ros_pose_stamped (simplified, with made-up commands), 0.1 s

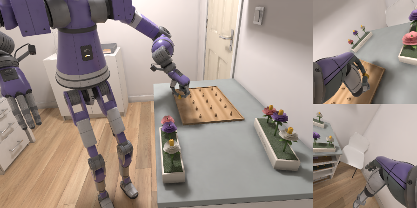R 379 -302 273, 0 0 -100, 100 0 0, 96, tips 15 -12 123, 21 106 124, 4 106 125, -13 107 122. L 370 298 113, -1 1 -100, -93 -38 0, 2, tips 18 -34 106, 19 -58 108, 7 -45 63, -10 -42 56. Base. Camera 994 -301 542, -72 52 -47, 61 79 -6
right_pose: {position: {x: 0.3791, y: -0.3020, z: 0.2729}, orientation: {x: 0.707, y: 0.707, z: 0.000, w: 0.000}}
right_gripper: {position: 0.0960}
right_thumb: {thumb_x: 0.0149, thumb_y: -0.0120, thumb_z: 0.1231}
right_index: {index_x: 0.0211, index_y: 0.1056, index_z: 0.1242}
right_middle: {middle_x: 0.0039, middle_y: 0.1063, middle_z: 0.1253}
right_ring: {ring_x: -0.0125, ring_y: 0.1067, ring_z: 0.1216}
left_pose: {position: {x: 0.3703, y: 0.2978, z: 0.1133}, orientation: {x: -0.830, y: 0.557, z: 0.006, w: 0.002}}
left_gripper: {position: 0.0023}
left_thumb: {thumb_x: 0.0179, thumb_y: -0.0340, thumb_z: 0.1056}
left_index: {index_x: 0.0191, index_y: -0.0579, index_z: 0.1079}
left_middle: {middle_x: 0.0065, middle_y: -0.0448, middle_z: 0.0626}
left_ring: {ring_x: -0.0098, ring_y: -0.0424, ring_z: 0.0562}
base: {forward: 0.0000, left: 0.0000, turn_left: 0.000}

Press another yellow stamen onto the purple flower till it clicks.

right_pose: {position: {x: 0.3792, y: -0.3020, z: 0.2729}, orientation: {x: 0.707, y: 0.707, z: 0.000, w: 0.000}}
left_pose: {position: {x: 0.4040, y: 0.2557, z: 0.1253}, orientation: {x: -0.792, y: 0.610, z: 0.001, w: 0.002}}
left_gripper: {position: 0.0000}
left_thumb: {thumb_x: 0.0188, thumb_y: -0.0416, thumb_z: 0.1016}
left_index: {index_x: 0.0205, index_y: -0.0479, index_z: 0.1025}
left_middle: {middle_x: 0.0065, middle_y: -0.0450, middle_z: 0.0625}
left_ring: {ring_x: -0.0098, ring_y: -0.0426, ring_z: 0.0561}
